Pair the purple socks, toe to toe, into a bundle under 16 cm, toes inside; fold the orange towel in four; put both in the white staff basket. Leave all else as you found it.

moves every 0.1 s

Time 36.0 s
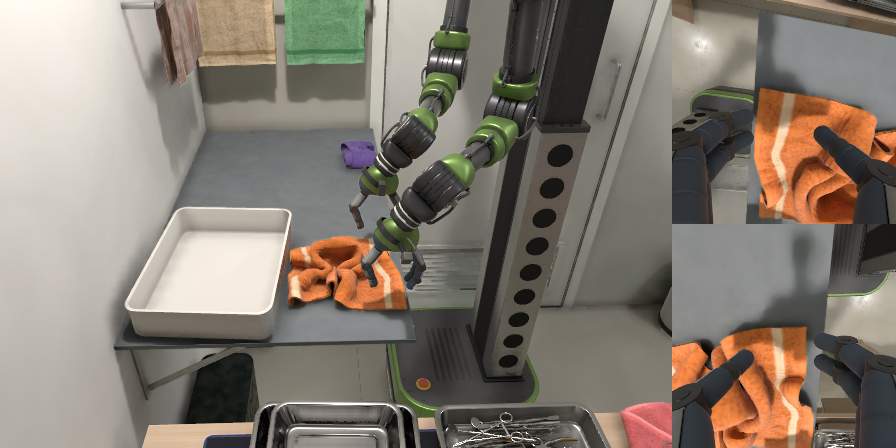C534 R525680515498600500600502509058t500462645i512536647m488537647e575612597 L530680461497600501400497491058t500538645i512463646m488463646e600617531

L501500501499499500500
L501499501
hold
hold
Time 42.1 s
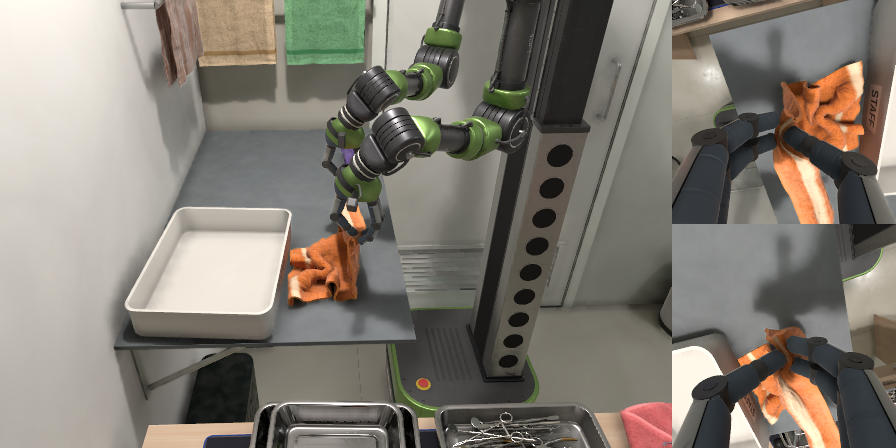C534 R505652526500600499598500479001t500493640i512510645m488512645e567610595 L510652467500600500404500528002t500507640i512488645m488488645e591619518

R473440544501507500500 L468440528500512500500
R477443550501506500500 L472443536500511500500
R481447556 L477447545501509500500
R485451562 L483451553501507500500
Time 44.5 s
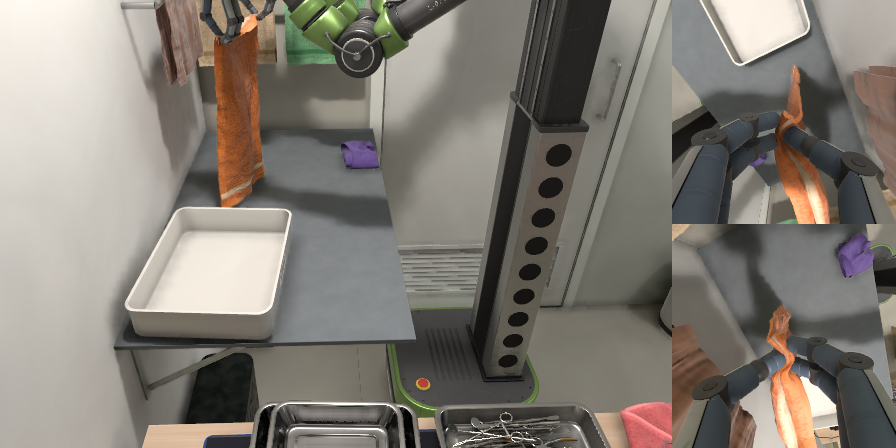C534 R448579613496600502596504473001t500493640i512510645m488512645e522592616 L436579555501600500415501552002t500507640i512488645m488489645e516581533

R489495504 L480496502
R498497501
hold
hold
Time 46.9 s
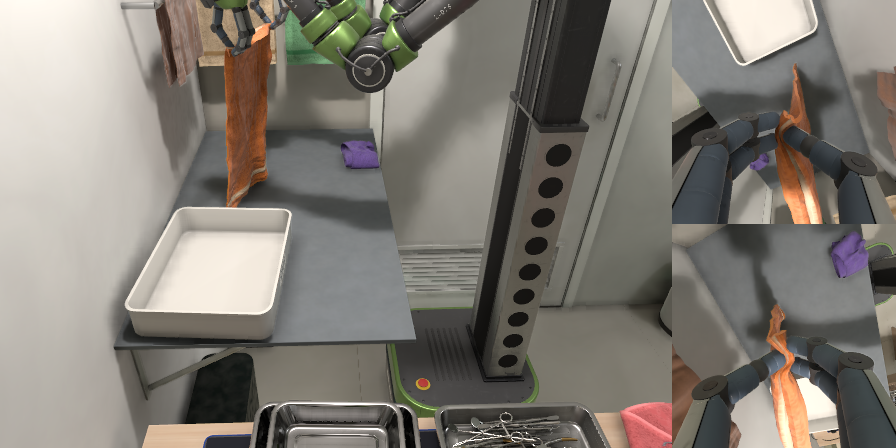C534 R458585611495600502596505472001t500493640i512510645m488512645e530598616 L443585552500600500414500552002t500507640i512488645m488489645e522588531

R559526485 L559526485
R559526485 L559526485
R558527485 L558527486
R557528486499500499500 L557528486
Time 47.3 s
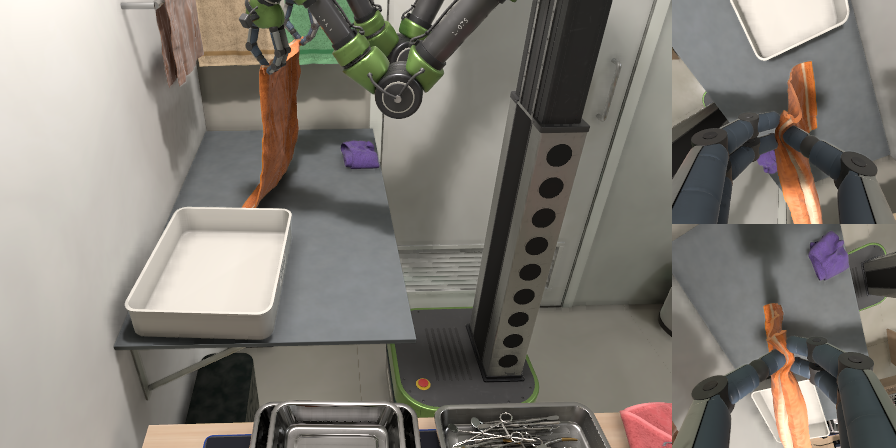C534 R478594606495600502596506473001t500493640i512510645m488512645e547609615 L463594547499600500414499552002t500507640i512488645m488489645e537601527

R556531487499500497500 L556531486
R554532487 L555533486
R552536487499501496500 L553536487
R549540488499501497500 L549540488
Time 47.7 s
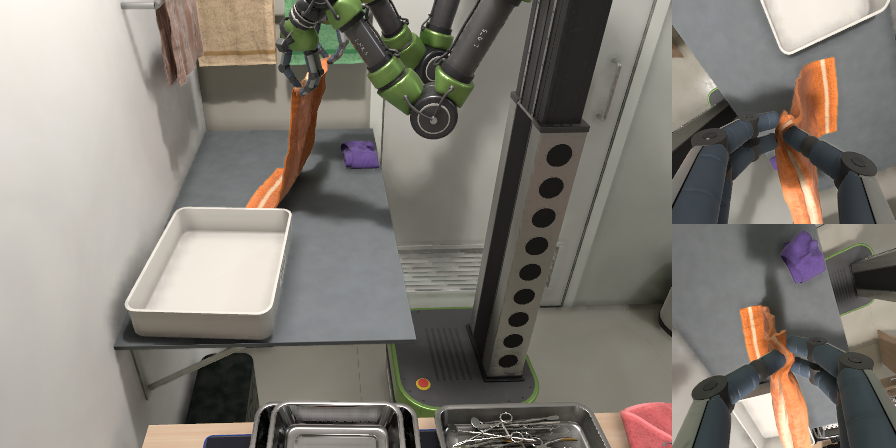C534 R498607601498600501596502472001t500493640i512510645m488512645e565616618 L483607542500600500414499552002t500507640i512488645m488489645e555612524

R544545490499501497500 L544545489
R539550491499502498500 L539550490
R532554493 L533554492
R526558494500502499500 L526557494
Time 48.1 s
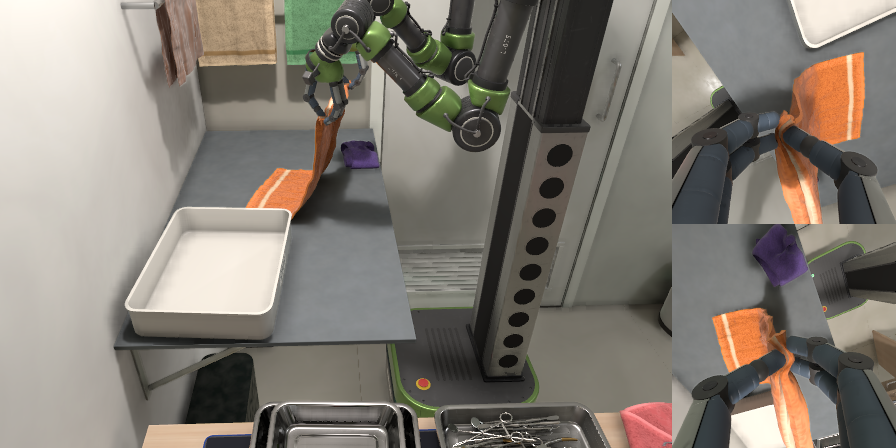C534 R509621598500600500596500470001t500493640i512510645m488512645e585619627 L495621539500600500414500552002t500507640i512488645m488489645e578618520

R520559496500502500500i500480490 L520558496
R515557497 L515556497
R510546498 L510547498
R506533499 L506534498
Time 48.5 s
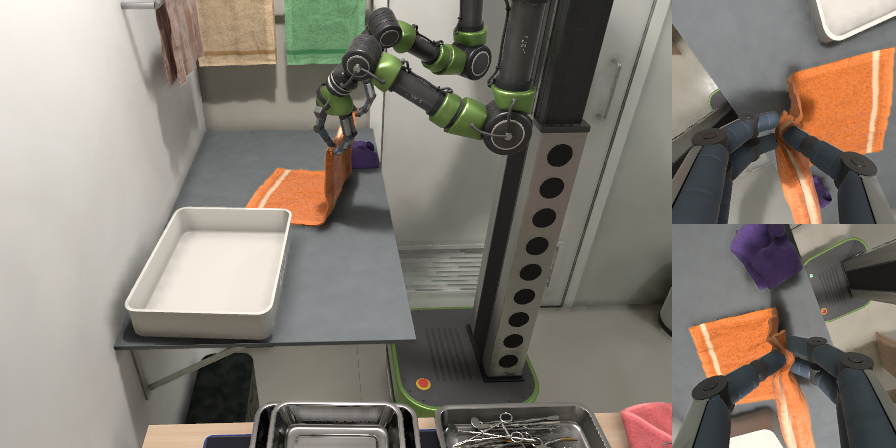C534 R515640597500600500595500469001t500493640i512510645m488512645e597618635 L500640538500600500414500552002t500507640i512488645m488489645e593619517

R503518499 L503519499
hold
hold
hold
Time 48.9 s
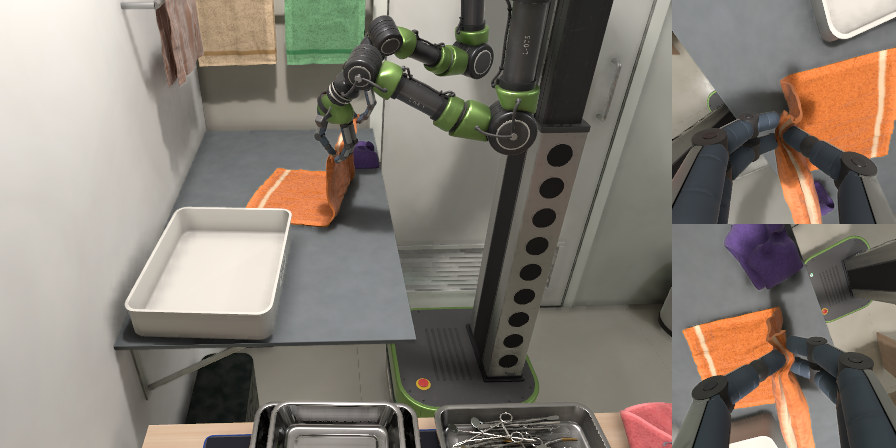C534 R515645596500600500595500469001t500493640i512510645m488512645e599617637 L501645537500600500414500552002t500507640i512488645m488489645e596618517

hold
hold
hold
R502499501 L502498501
hold
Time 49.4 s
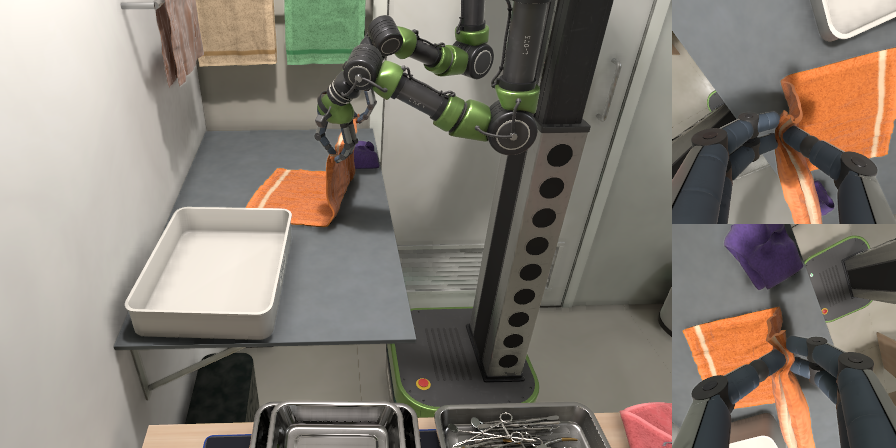C534 R515645596500600500595500469001t500493640i512510645m488512645e599617637 L501645538500600500414500552002t500507640i512488645m488489645e596618517

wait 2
R501499500
R500500500 L500500500
R495503499 L496504500500499500500
R489509499 L489509500500497500500
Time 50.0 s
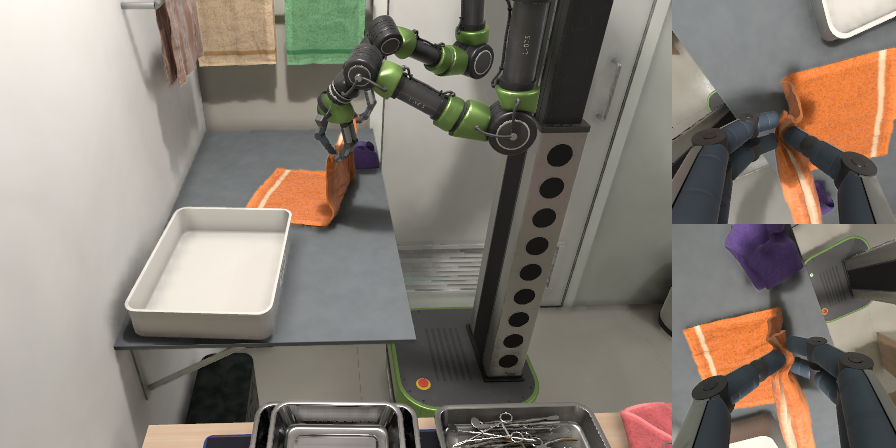C534 R515645596500600500595500469001t500493640i512510645m488512645e599617637 L500645538500600500414500552002t500507640i512488645m488489645e596618517

R477518498 L479517500500494500500
R467525498 L469524501500492500500
R458530500 L460530503500491501500
R455532503 L456532506500492501500
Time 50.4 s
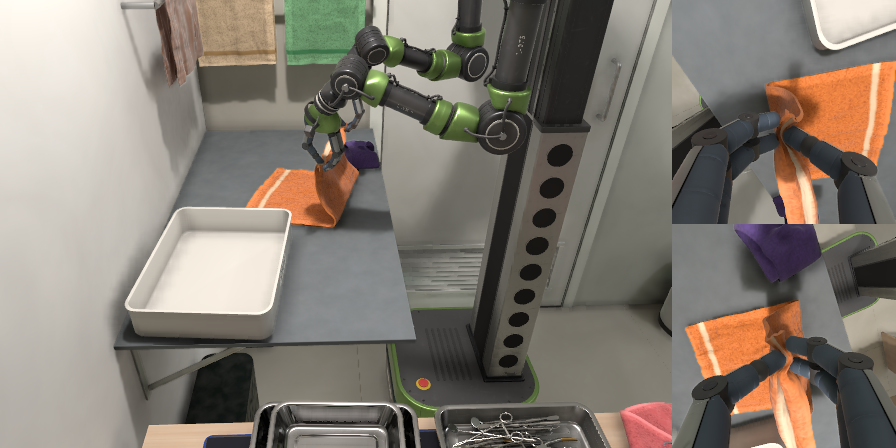C534 R507651596500600500595500469000t500493640i512510645m488512645e594618632 L493651538501600500411500546002t500507640i512488645m488489645e589619518

R454532507 L454532508
R455532509 L455532510500497501500
R457534511 L458534511
R460538511 L461538511
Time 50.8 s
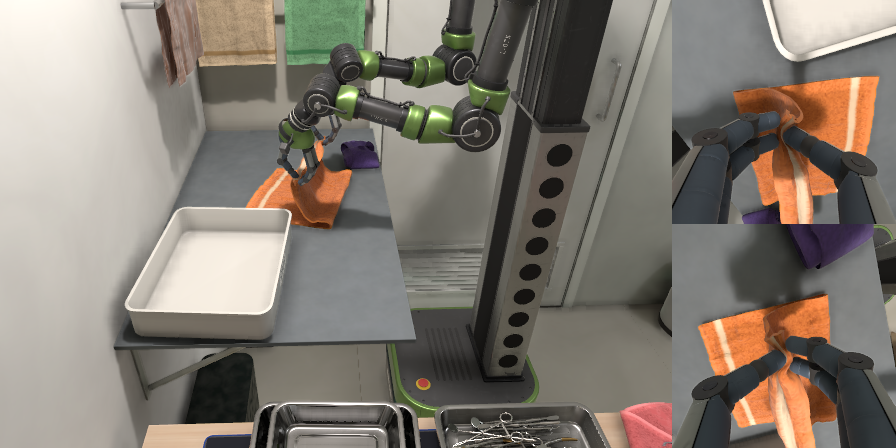C534 R489664598501600500595499469000t500493640i512510645m488512645e585619627 L475664541500600500408500540002t500507640i512488645m488489645e576618520

R466543509 L466543509
R472546508 L471546507
R479546506 L479546505
R485542505 L485542504
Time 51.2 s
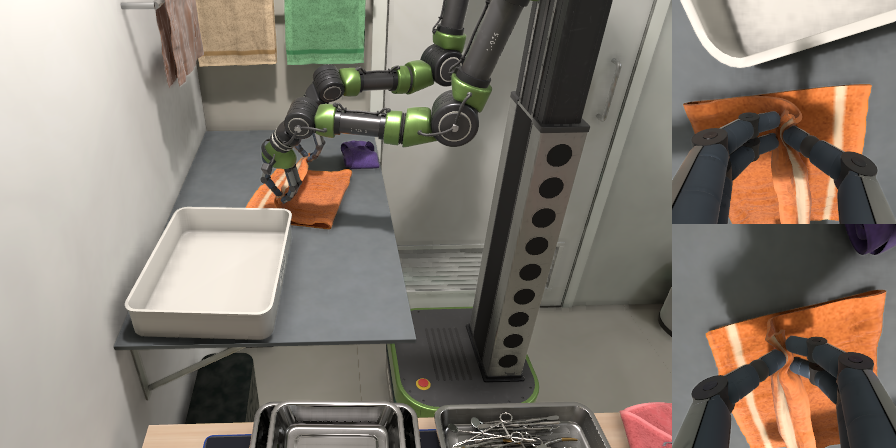C534 R479677601501600500595499469000t500493640i512510645m488512645e577618625 L465677543500600500408500540002t500507640i512488645m488489645e566615522

R491531503 L492531502
R496519501 L495519501
R499508500 L499509501500499500500
hold
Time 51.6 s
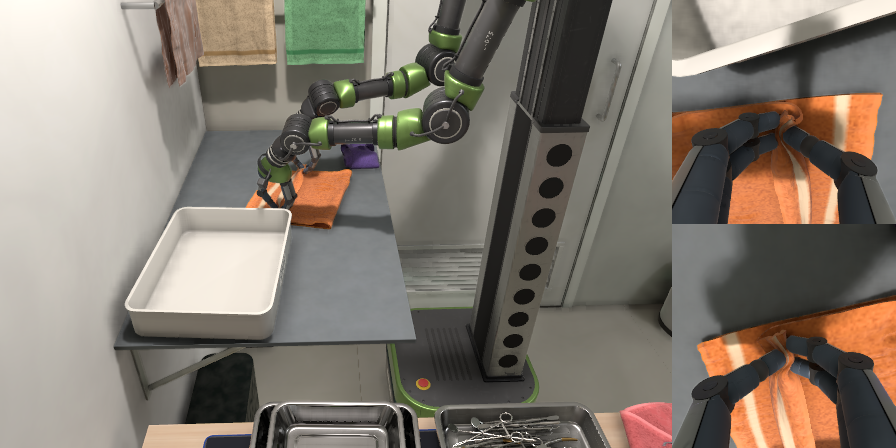C534 R476688602500600500595500469000t500493640i512510645m488512645e574618624 L462688544500600500408500540002t500507640i512488645m488489645e562614523

R501500500
hold
hold
R498500501 L497499500
R495499501 L493499502
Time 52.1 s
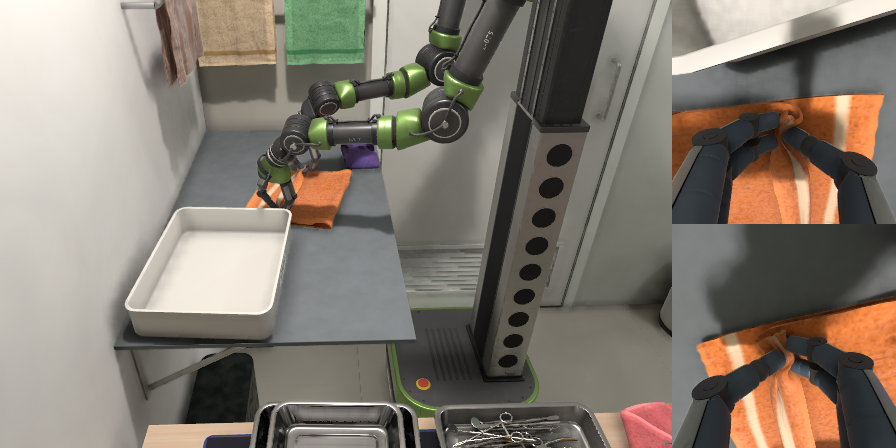C534 R476688602500600500595500469001t500493640i512510645m488512645e573618624 L462688544500600500408500539002t500507640i512488645m488489645e561614523

R490499503 L486499503
R487499504 L482499505
R488500504 L482499505
R491500502t500520489m500479490 L486499504i500521490m500520490
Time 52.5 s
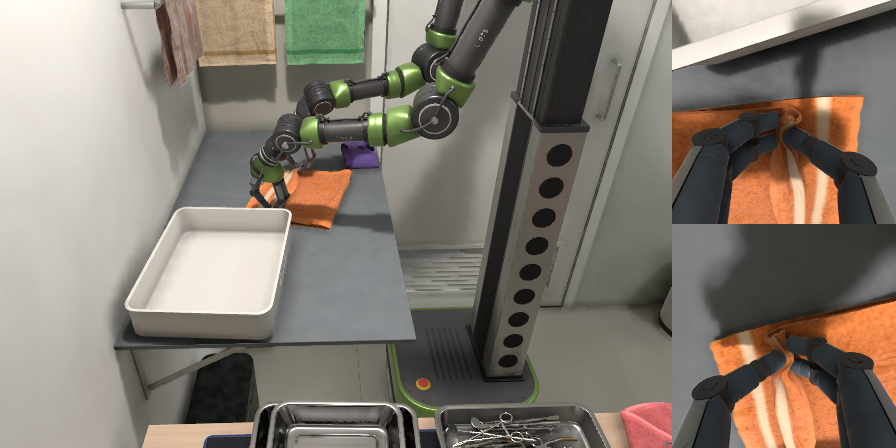C534 R472688603500600500595500469000t500493640i512510645m488512645e570617623 L456688546501600500408500539002t500507640i512488645m488489645e555612524

R496499501t500512494i500488494m500486494 Lt500488494i500513494m500512494
R500497500t500495502i500503500m500501500 L498497501t500505502i500499500m500498500
R501496500t500482505i500514502m500512502 L501496500t500517505i500488502m500487502
Rt500486505i500509502m500508501 L501496500t500514505i500491502m500491502
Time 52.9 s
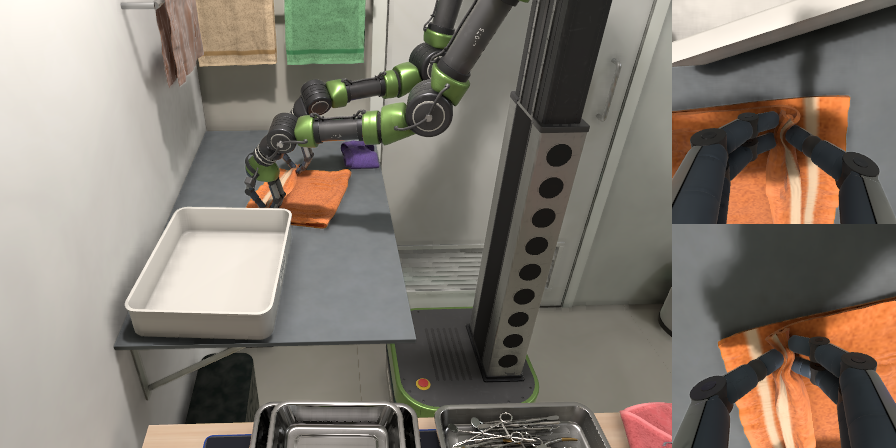C534 R470687603500600500595500469009t500488642i512514645m488514646e569617623 L454687546500600500408500539011t500513643i512486645m488485645e553611524

R498500501t500480503i500515501m500515501 L498499501t500518503i500485501m500485501
R493503502t500489501i500509500m500509500 L493503502t500510501i500491500m500491500
R485505504t500494500 L485505504t500506500i500494500
R477505506 L478506506m500498500
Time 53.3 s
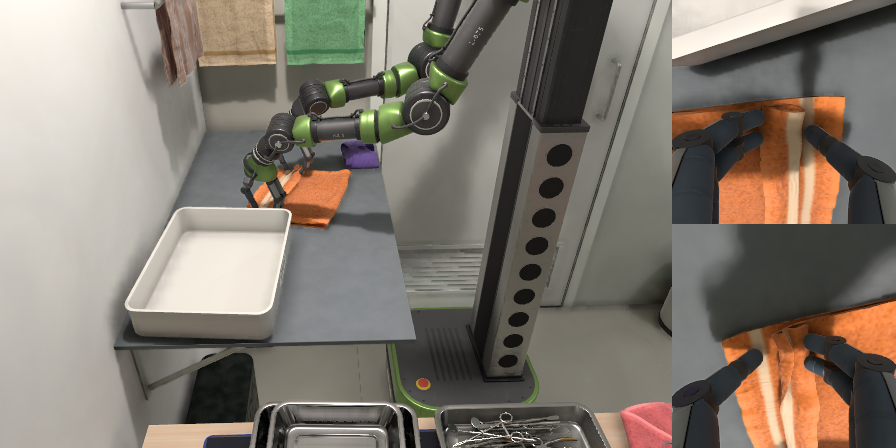C534 R468688604500600500595500469040t500471646i512527646m488527646e567616622 L452688547501600500408500539040t500529646i512473646m488473647e550609525

R471501507 L471500507
R468495508t500496500i500504500m500505500 L468495508t500504500i500496500m500496500
R470486507500504500500t500490500i500510500m500510500 L470484508500502501500t500510500i500489500m500490500
R475479507500510500500i500510500 L475474507500505502500i500490500
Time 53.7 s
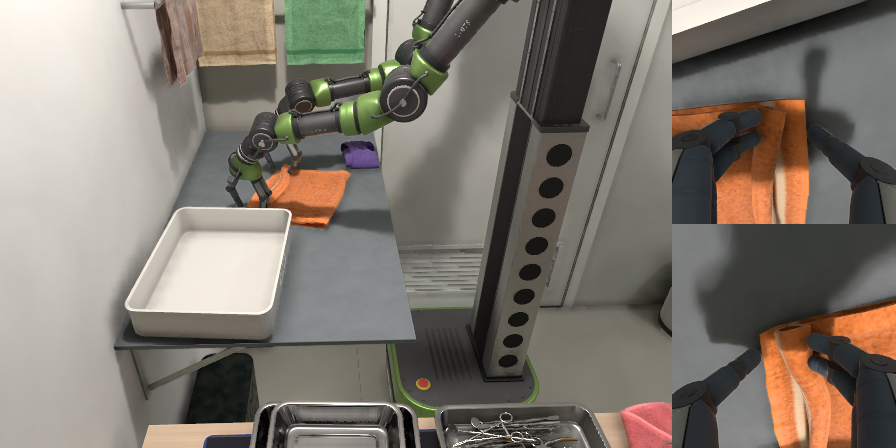C534 R459688606500600500595500469044t500469646i512530646m488530646e557613621 L443688549501600500408500539044t500531646i512470647m488470647e538602527

R483471504500522500500i500507500 L485461504501512503500
R491466502500533500500 L495451502502520504500
R497463498500544501500i500501500 L503449500502531506500i500499500
R501465496501550502500 L509456499502540508500
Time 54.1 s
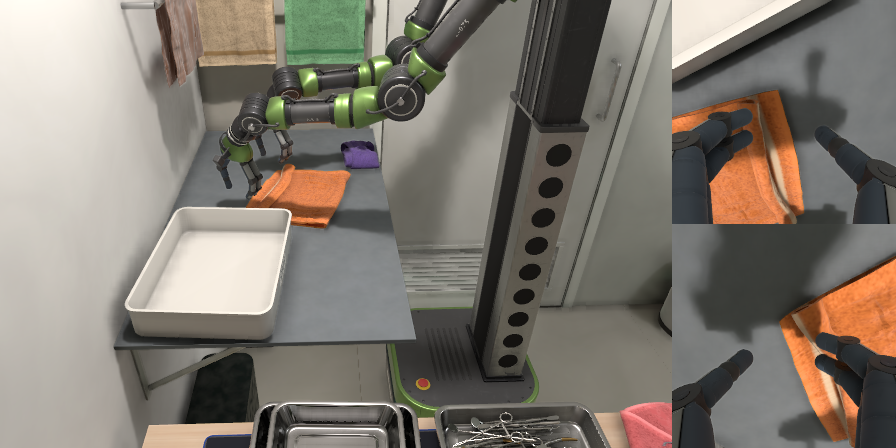C534 R453678607500600499580499439060t500461645i512538646m488537646e551611619 L438673550496600502418496557060t500539645i512462647m488462647e539603526

R503468494501554503500 L512472498501547511500
R504473492500555504500 L513489498500550512500
R507478488498555506500 L513507498499552513500
R509483485495554508500 L513520499498552513500
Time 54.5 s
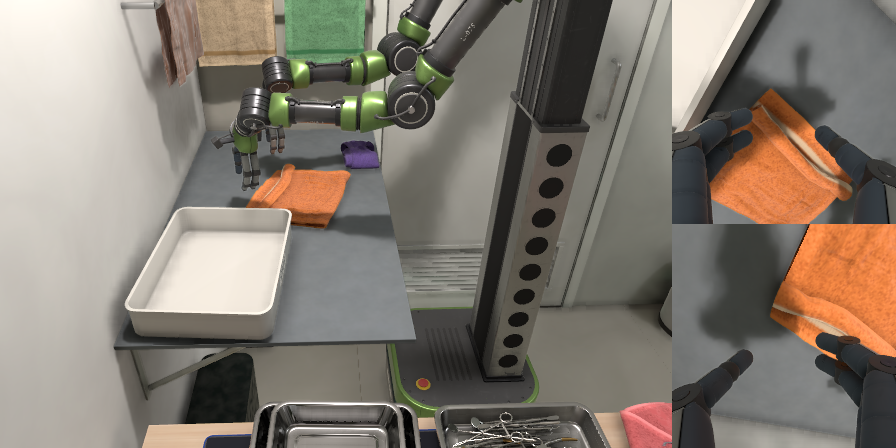C534 R454668604495600500529501404060t500461645i512538646m488537646e544607614 L441667550486599507462488592060t500539645i512462647m488462647e542605522

R512487480492553511500 L511529499497547513500
R514491477489552513500 L509531500497539512500
R516495473486551514500 L507525500497526509500
R517498470482550514500 L504515500498515505500
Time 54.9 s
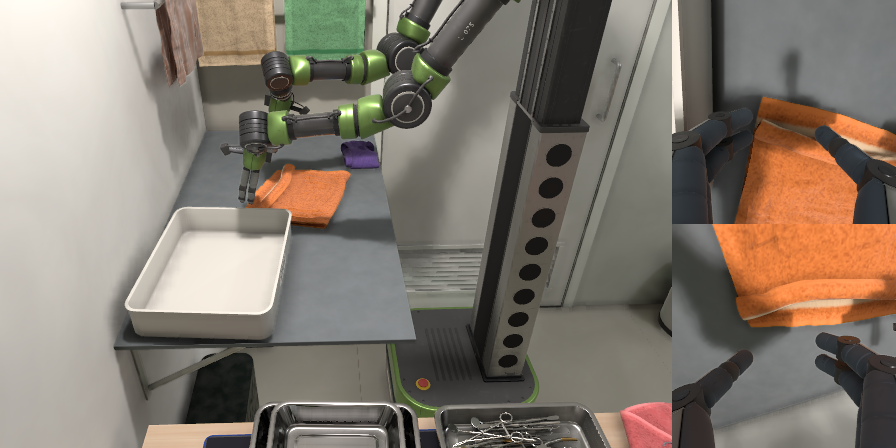C534 R458665597479598496469489405060t500461645i512538646m488537646e545608613 L444677550477597512510490599060t500539645i512462647m488462647e540604521

R518501467479549513500 L502507500499507502500
R518504465477548511500 L501502500
R518505463477549506500
R519506462477549500500
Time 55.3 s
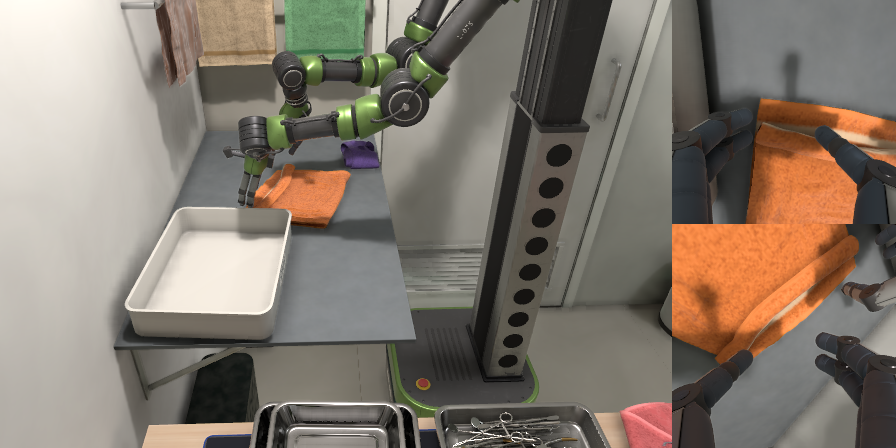C534 R463665585462592489428463442060t500461645i512538646m488537646e552611614 L444679550476596513516491598060t500539645i512462647m488462647e538603521

R520507460480550493500
R521508459482550488500
R521508457485550484500
R522510456488551483500
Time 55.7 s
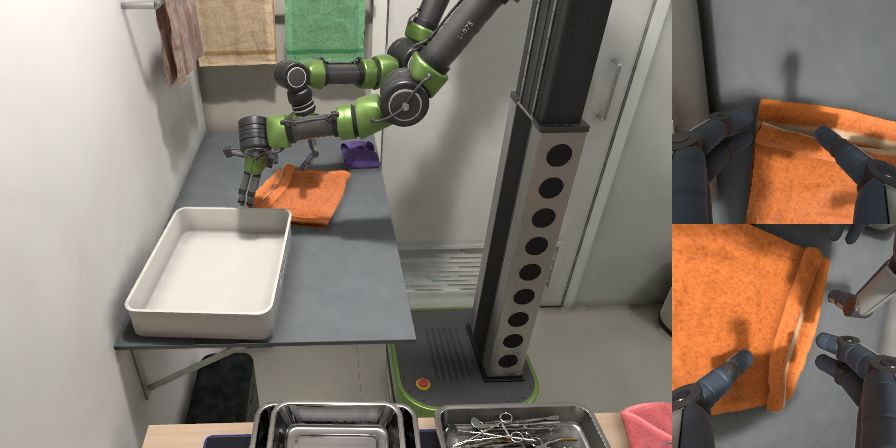C534 R470668571465593491406465500060t500461645i512538646m488537646e552610612 L444679550476596513516491598060t500539645i512462647m488462647e538603521

R522510454490551483500
R521511454492552485500
R521511455493553488500
R520511457494554490500
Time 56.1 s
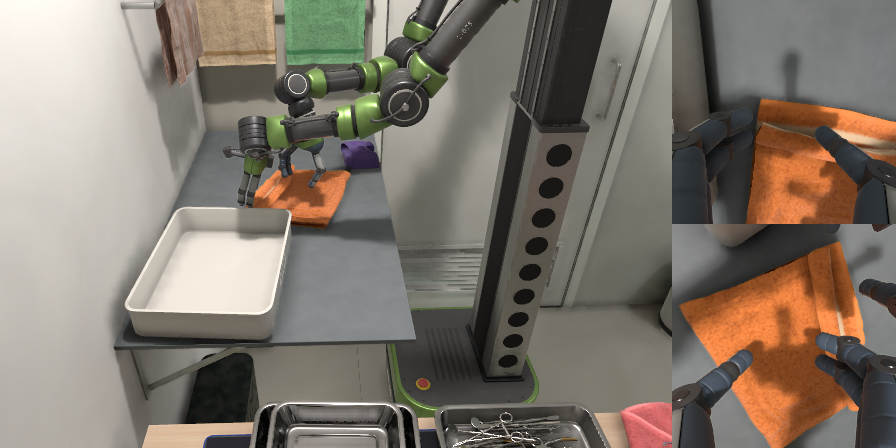C534 R477672556480598499419484556060t500461645i512538646m488538646e550609608 L444679550476596513516491598060t500539645i512462647m488462647e538603521

R519511459495554491500
R517511463496554491500
R514512468498554491500
R511511474500553490500
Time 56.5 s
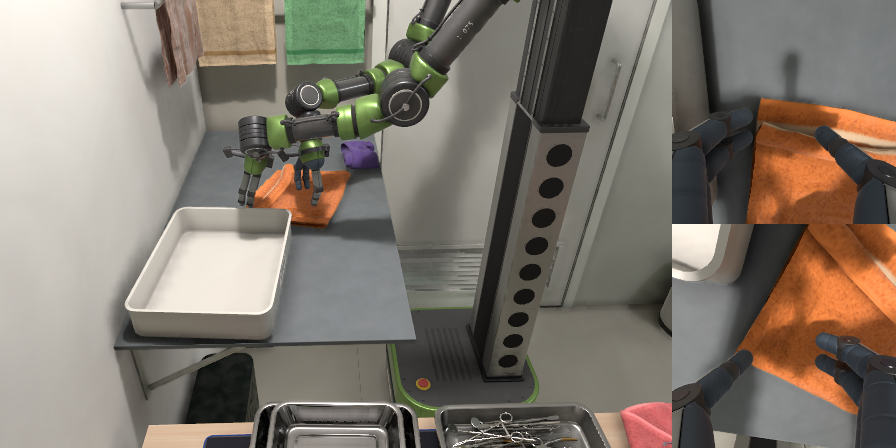C534 R483676543492600504466493594060t500461645i512538646m488538646e554610606 L444679550476596513516491598060t500539645i512462647m488462647e538603521

R508509481501549491500
R506507487502542492500
R504505492502530494500
R502502496501518496500
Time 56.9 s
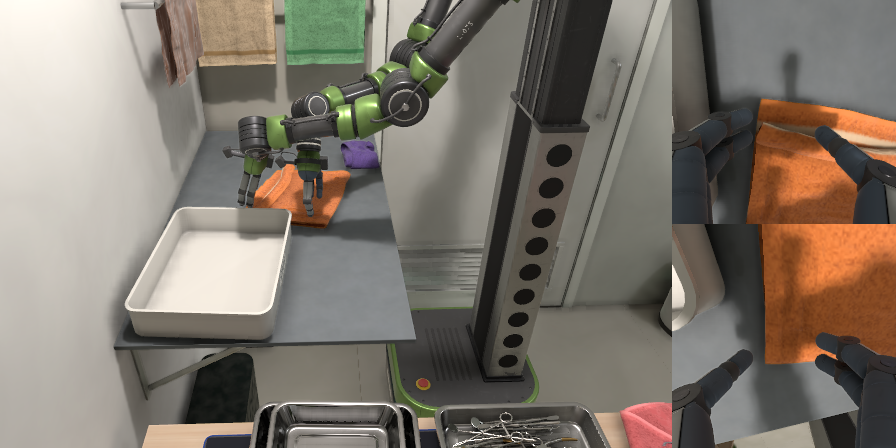C534 R485679538504600508512492599060t500461645i512538646m488538646e554609603 L444679549476596513516491598060t500539645i512462647m488462647e538603521

R501500498501509499500
R501499500500503500500
hold
hold
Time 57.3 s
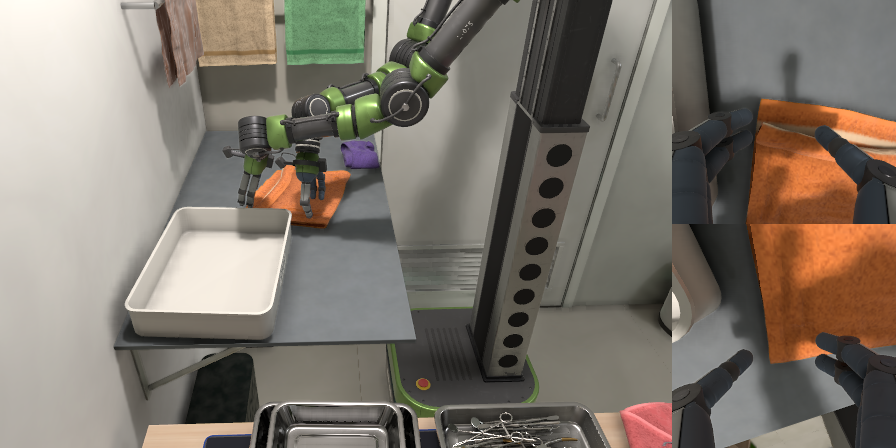C534 R486679537507599508523491597060t500461645i512538646m488538646e554609602 L444679549476596513516491598060t500539645i512462647m488462647e538603521

hold
hold
hold
R500499508 L502499501
R500498518499500501500 L504499501499500499500
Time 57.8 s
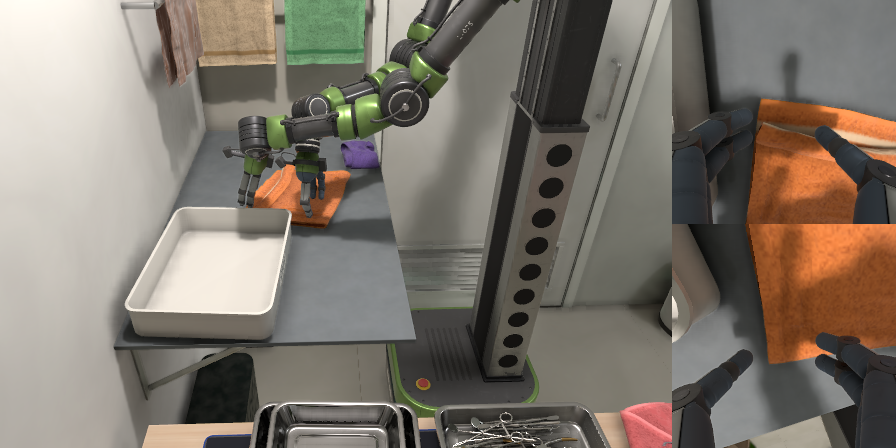C534 R486679538507599508523491597060t500461645i512538646m488538646e554609603 L444679549476596513516491598060t500539645i512462647m488462647e538603521

R498498535498500502500 L506499501498500498500
R497498549496500503500 L509499502497500497500
R494499561496500504500 L513501503497500495500
R491501566496501504500 L518503503496500493500
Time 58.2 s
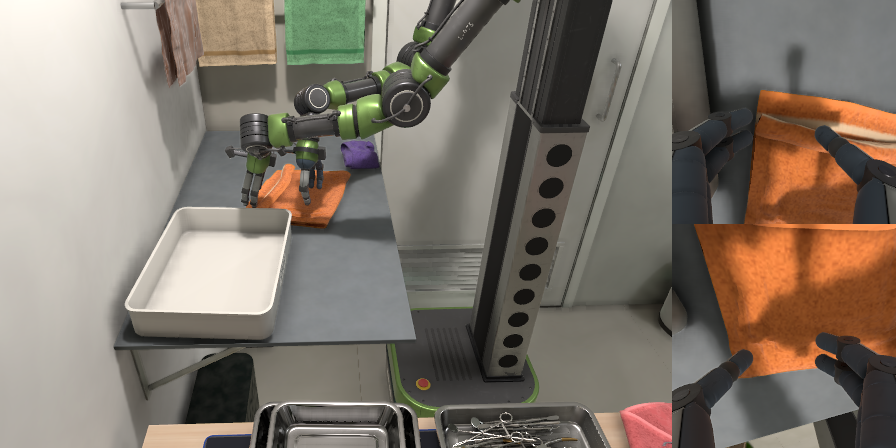C534 R484679554504600503523496597060t500461645i512538646m488538646e559613611 L447680550480597510516493598060t500539645i512462647m488462647e539604521

R488504568 L523505503496500491500
R486507568499501502500 L526506502495500490500
R485508568499500501500 L528507502495500490500
R486510566499500501500 L528508502494501490500
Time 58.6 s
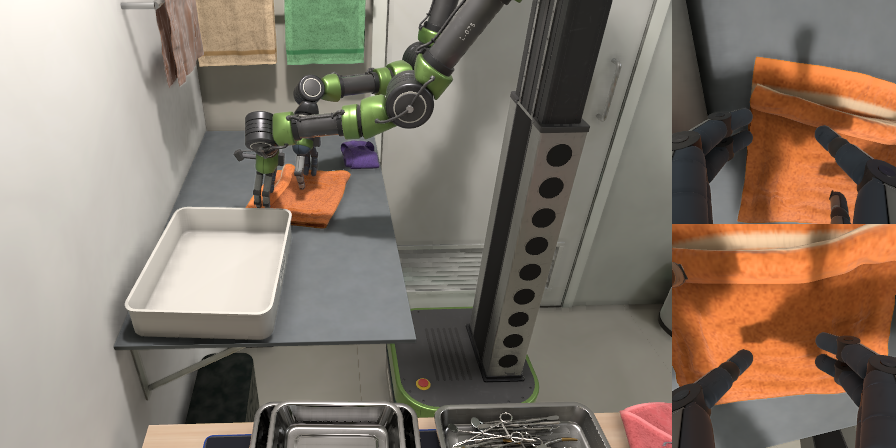C534 R479681574502600501524498597060t500461645i512538646m488538646e564615620 L455681550490599505515496599060t500539645i512462647m488462647e541605522

R487511559499500501500 L525510503495501491500
R490514549 L521513503496501492500
R492516533500500501500 L513516502
R495518518 L506517501499500497500
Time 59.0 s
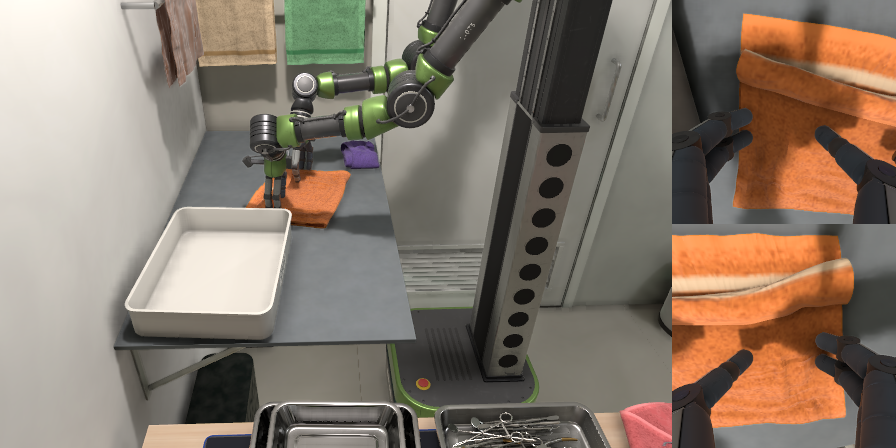C534 R475686593501600500524500597060t500461645i512538646m488538646e563615624 L462687551499600500516500599060t500539645i512462647m488462647e542605524

R496515507 L500515501499499500500
R494511503 L496511501499498501500
R489505503 L490505503500497503500
R484502504 L485501504500495505500
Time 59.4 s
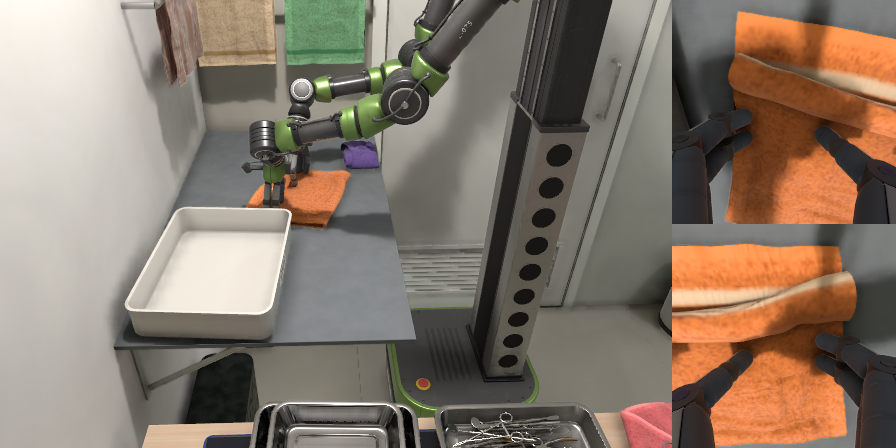C534 R472690594501600500524500597060t500461645i512538646m488538646e560615624 L460690552498600500514500599060t500539645i512462647m488462647e539603524

R479500506 L479499506500494506500
R475499506 L477500506500493507500
R474499507 L474499507500492508500
R473500507m500501500 L475500506500492508500
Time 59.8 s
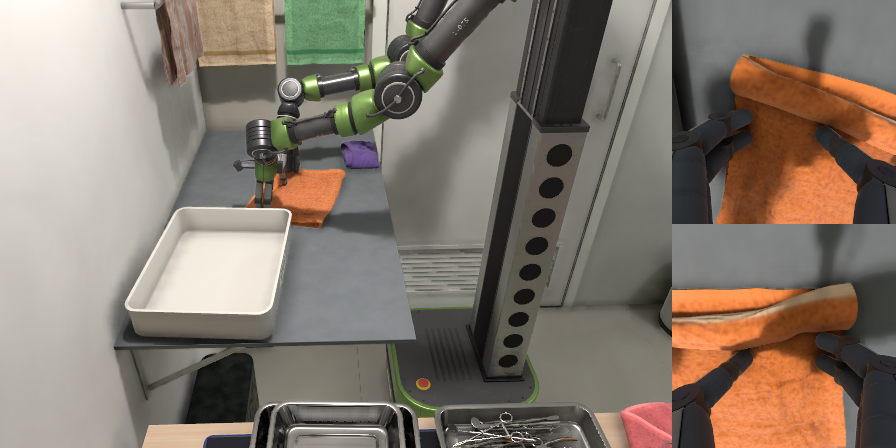C534 R465690596501600500524500597060t500461645i512538646m488538646e552612624 L453690554492600499507501600060t500539645i512462647m488462647e536601525

R474499507 L474498507501492508500t500501500
R474499506 L475499506501492508500
R474498506i500500501 L475498507501493508500
R475497506 L477497506501493507500
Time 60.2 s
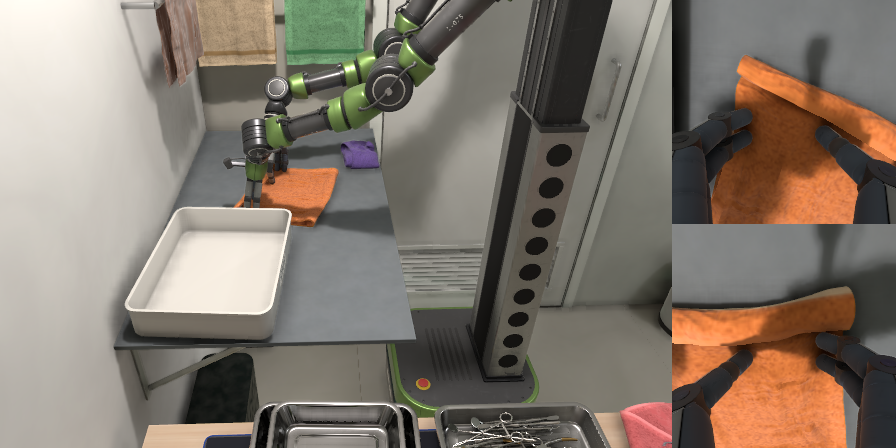C534 R455690598501600500524500597060t500461645i512538647m488538646e542607623 L443690556482598498496501600061t500539645i512462647m488462646e531597527

R480492505 L481491505501495506500
R486485504 L487485503501496504500
R496477501 L495476502
R503472500i500500499 L503472500
